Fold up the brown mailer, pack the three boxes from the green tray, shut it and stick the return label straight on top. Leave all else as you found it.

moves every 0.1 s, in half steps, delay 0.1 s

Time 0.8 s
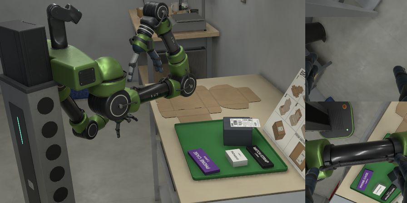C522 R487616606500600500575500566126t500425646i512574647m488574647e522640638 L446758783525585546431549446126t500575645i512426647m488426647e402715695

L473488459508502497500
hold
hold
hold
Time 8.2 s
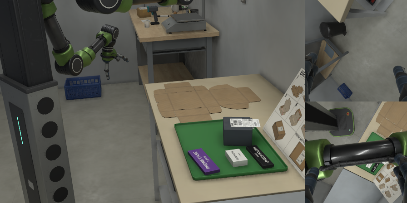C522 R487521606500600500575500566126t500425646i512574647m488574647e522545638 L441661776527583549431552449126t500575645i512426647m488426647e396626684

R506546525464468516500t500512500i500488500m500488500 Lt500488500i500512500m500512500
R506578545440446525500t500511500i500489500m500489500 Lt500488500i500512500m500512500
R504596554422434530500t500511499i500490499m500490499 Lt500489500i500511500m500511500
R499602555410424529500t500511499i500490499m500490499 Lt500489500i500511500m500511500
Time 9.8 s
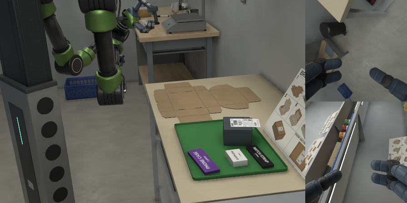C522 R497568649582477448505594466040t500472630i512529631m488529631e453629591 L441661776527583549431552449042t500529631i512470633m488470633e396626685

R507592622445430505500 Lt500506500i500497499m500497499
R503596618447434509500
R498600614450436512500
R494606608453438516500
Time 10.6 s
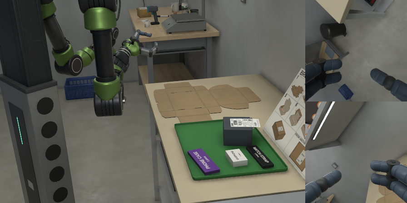C522 R497606693590485541541561432044t500469629i512530630m488530630e453631572 L441661775529583548429552453043t500531629i512471631m488471631e396626684

R484622574455446535500 L536486407506600516500
R488600554462454531500 L538490408508594517500
R494564532474468523500 L534494421507576514500
R500528515 L529498432506562511500
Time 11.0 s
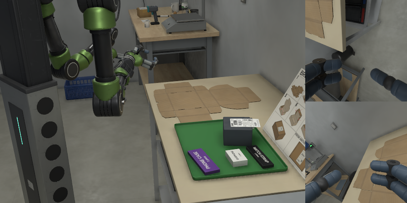C522 R493629707572516567552552432044t500469629i512530630m488530630e453631572 L447659761543585531411546498043t500531629i512471630m488471630e392628676

R502506505496494505500 L527498437504558511500
L520500452503544508500
L511498472502524505500
hold
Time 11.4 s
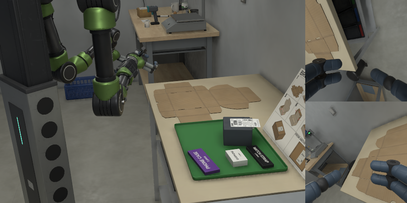C522 R493634710566524571554551433044t500469629i512530630m488530630e453631572 L452659750546587517414539532043t500531629i512471630m488471630e390629670

hold
hold
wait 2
L499498497
L500496496
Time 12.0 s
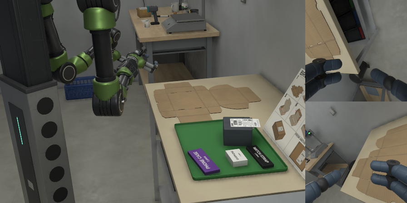C522 R493633710566524571554551433044t500469629i512530630m488530630e453631573 L453659749546588515415538535043t500531629i512471630m488471630e390630670

hold
hold
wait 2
R500500500499498502500
R500504504497496503500
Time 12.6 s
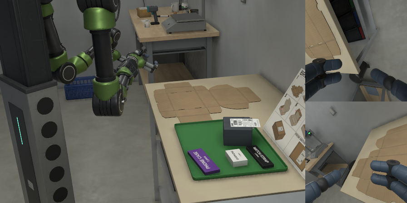C522 R493633710566524571554551433044t500469629i512530630m488530630e453631573 L453659748546588516415539535043t500531629i512471630m488471630e390630670

R503508512493492506500
R504514520490486508500
R508520526487482514500
R512524527484478517500
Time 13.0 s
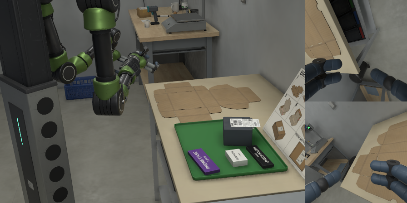C522 R493636713561530574556550434044t500469629i512530630m488530630e453631574 L453659748546588516415539535043t500531629i512471630m488471630e390630670

R513530524477474520500
R516534518472472522500
R520538509469470525500
R523540497465470528500
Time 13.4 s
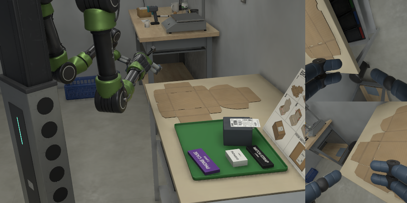C522 R496642717544547577560548436044t500469629i512530630m488530630e455631580 L453659748546588516415539535043t500531629i512471630m488471630e390630670

R526540481462470529500
R531538466460472530500
R533532452458474529500
R536528437456478528500
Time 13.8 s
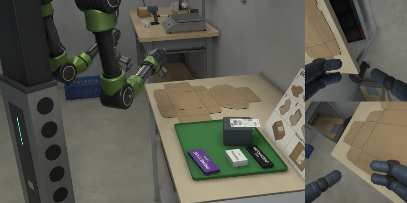C522 R500650714520570569564544437044t500469629i512530630m488530630e459630587 L453659748546588515415539535043t500531629i512471630m488471630e390630670

R535522428457480526500
R534516421458482525500
R532510420460484524500
R530506421464486521500
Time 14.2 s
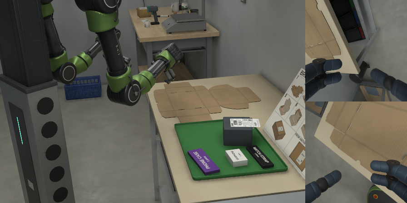C522 R506654701500587550565538434044t500469629i512530630m488530630e466628593 L453659748546588516415539535043t500531629i512471630m488471630e390630670

R526502430468490516500
R521498441474492512500
R516498457481494509500
R508498473
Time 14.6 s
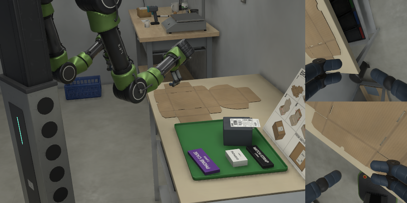C522 R511655689488594533565532432044t500469629i512530630m488530630e471627595 L453659748546588516415539535043t500531629i512471630m488471630e390630670

hold
hold
hold
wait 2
R498498499
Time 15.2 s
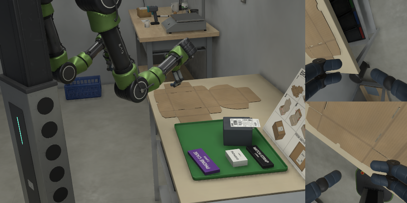C522 R511655686487595530566531431044t500469629i512530630m488530630e473626596 L453659748546588516415538535043t500531629i512471630m488471630e390630670

hold
R497496497
hold
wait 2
L505500474504522502500
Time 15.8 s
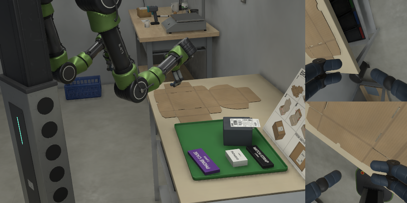C522 R511654686487594530566531431044t500469629i512530630m488530630e473627596 L453659748546588516415538535043t500531629i512471630m488471630e390630670

L512500446506546505500
L520502414510576511500
L525500397515596516500
L529502385518606517500
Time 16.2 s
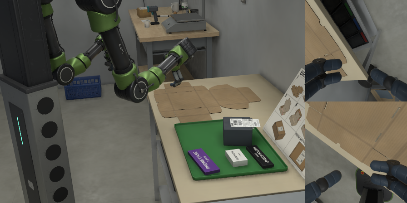C522 R511655686487595530566531431044t500469629i512530630m488530630e473627596 L455659740546589507424534555043t500531629i512471630m488471630e387630666

L529502379520610518500
L530502377524610520500
L531502376528608520500
L531502376531608519500
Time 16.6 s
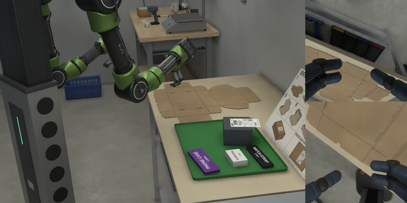C522 R511655686487594530566531431044t500469629i512530630m488530630e473627596 L460660719533594491473518595043t500531629i512471630m488471630e381631658

L532502374534606518500
L531504376538606518500
L529504379541602517500
L524502396534584511500
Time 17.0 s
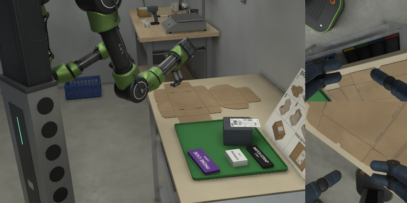C522 R511654686487594530566531431044t500469629i512530630m488530630e473627596 L466660697516599496537498593043t500531629i512471630m488471630e373631655

L518502418525562507500
L510502450514534502500
hold
L501500494501504498500
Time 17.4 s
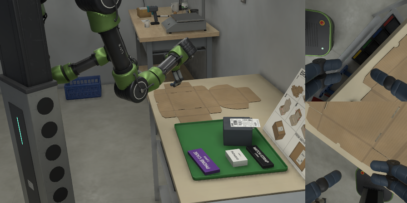C522 R511654686487594530566531431044t500469629i512530630m488530630e473626596 L470661682510599509573486567043t500531629i512471630m488471630e368630656

hold
L498498499
E502501
R498500499 E518506
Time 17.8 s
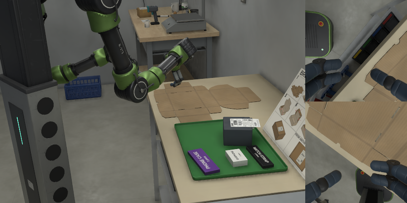C522 R511655686487594530566531431044t500469629i512530630m488530630e473626596 L470661681511599510574485565043t500531629i512471630m488471630e368630656

E542514
E562521
E563522
E544515
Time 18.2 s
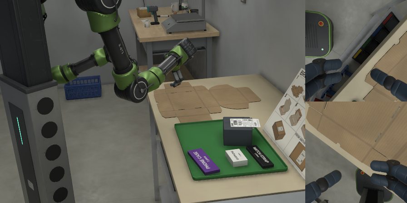C522 R511655686487594530566531431044t500469629i512530630m488530630e473626596 L470661681511599509574485566043t500531629i512471630m488471630e368630656

hold
hold
R498498499
hold
